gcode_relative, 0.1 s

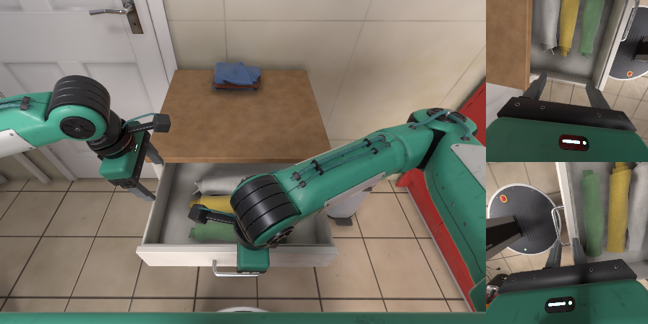R 302 -4 821, 9 11 -99, 100 0 9, 23. L 435 196 889, 12 -18 -98, -99 0 -12, 80. Base. Head 0 50. Camera 131 1 1306, 64 0 -77, 0 -100 0

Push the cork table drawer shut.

T1 G91 G1 X-6.2 Y2.3 Z-10.2
T2 G91 G1 X-4.2 Y7.7 Z1.7 A-0.1 B0.4 C0.0 S80.4
